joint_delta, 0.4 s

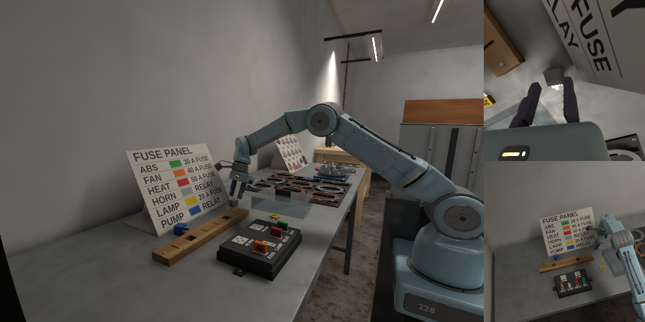R joints 88 51 -12 66 12 75 67, 81 -661 47, 33 -10 -94, -30 -95 -1, 38. Torso joints 457. Base. Camera 842 -182 323, -85 -49 -16, -50 86 2

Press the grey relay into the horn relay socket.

R497506503507508486498500 B500500500
